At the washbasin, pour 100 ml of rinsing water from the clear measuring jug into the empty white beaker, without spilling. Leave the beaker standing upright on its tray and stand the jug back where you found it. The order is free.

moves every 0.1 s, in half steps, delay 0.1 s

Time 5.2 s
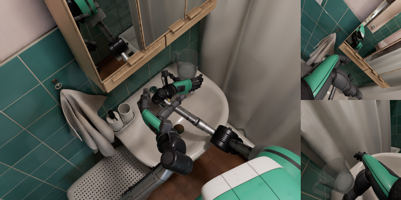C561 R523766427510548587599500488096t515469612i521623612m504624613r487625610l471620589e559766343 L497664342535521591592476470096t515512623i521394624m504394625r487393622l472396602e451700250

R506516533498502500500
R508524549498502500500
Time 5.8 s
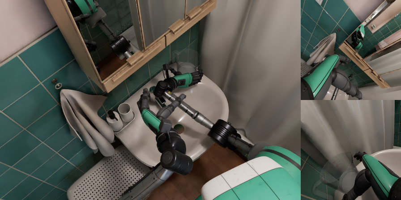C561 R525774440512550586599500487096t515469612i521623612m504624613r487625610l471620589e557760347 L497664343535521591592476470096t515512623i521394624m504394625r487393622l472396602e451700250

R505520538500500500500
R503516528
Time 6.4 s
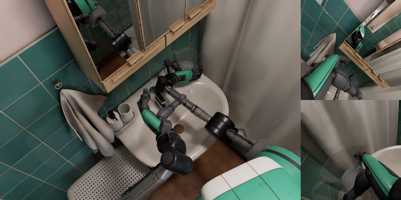C561 R526778448512550586599500486096t515469612i521624611m504624613r487625610l471620589e553749351 L497664342535521591592476470096t515512623i521394624m504394625r487393622l472396602e451700250

hold
R501500506t500505503i500501500m500496504r500494504l501495505
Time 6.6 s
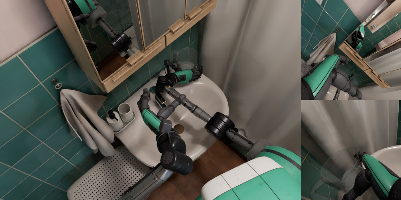C561 R526778448512550586599500486096t515469612i521624612m504624613r487625610l471620589e553749351 L497664342535521591592476470096t515512623i521394624m504394625r487393622l472396602e451700250

R504500507
Rm500495504r500495504l501495505
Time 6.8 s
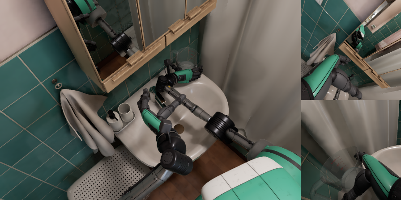C561 R526778449512550586599500486096t515471614i521625611m504622615r487622612l471618592e553749351 L497664342535521591592476470096t515512623i521394624m504394625r487393622l472396602e451700250

R502500501i500499500m500494504r500496503l500495504
Rt500496498m500494504r500495503l500495504
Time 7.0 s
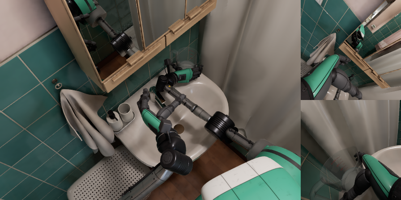C561 R526778449512550586599500486096t515474615i521626611m504619618r487619614l472615595e553749351 L497664342535521591592476470096t515512623i521394624m504394625r487393622l472396602e451700250

Rt500496497m500495503r500495503l500495504
Rm500495503r500495503l500495504
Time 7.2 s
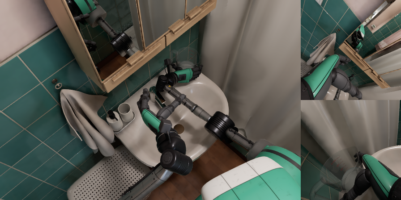C561 R526778449512550586599500486096t515472614i521625611m504615621r488616616l472611597e553749351 L497664342535521591592476470096t515512623i521394624m504394625r487393622l472396602e451700250

Rm500495503r500496503
Rt500499500m500495503r500496503l500494504
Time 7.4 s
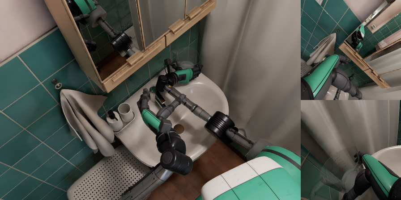C561 R526778449512550586599500486096t515470612i521625611m504612622r488613618l472608600e553749351 L497664342535521591592476470096t515512623i521394624m504394625r487393622l472396602e451700250

Rt500499500m500495503r500495503l500494504
Rm500495502r500494502
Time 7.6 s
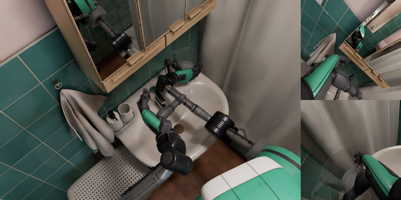C561 R527778449512550586599500486096t515469612i521625611m504609624r488610620l472605602e553748351 L497664342535521591592476470096t515512623i521394624m504394625r487393622l472396602e451700250

Rt500504502i500498501m500498500r500502499l500505497
Rt501516508i500492504m500495500r500504498
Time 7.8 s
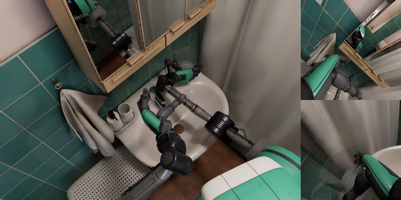C561 R527778449512550586599500486096t515469612i521625611m504608625r488607621l472602604e553749351 L497664342535521591592476470096t515512623i521394624m504394625r487393622l472396602e451700250

Rt501528511i500486506m500491500l500506496
Rt501528510i500486506m500488501r500500499
